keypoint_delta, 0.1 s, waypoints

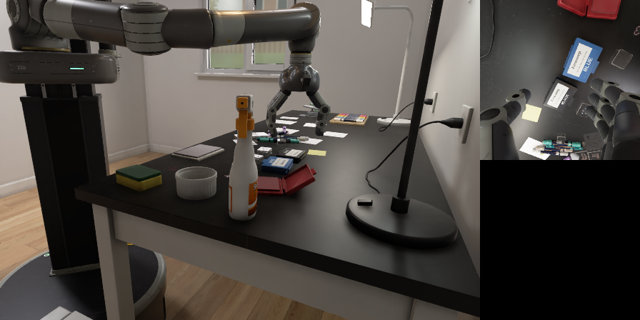R 164 158 859, 1 100 0, -100 1 5, 110, tips 0 -67 176, 30 65 178, 0 65 178, -30 66 178. Camera 262, 1 29 96, 100 -2 0

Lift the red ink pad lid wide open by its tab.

R498500501508497500499501501t500500500i500500500m500500500r500500500
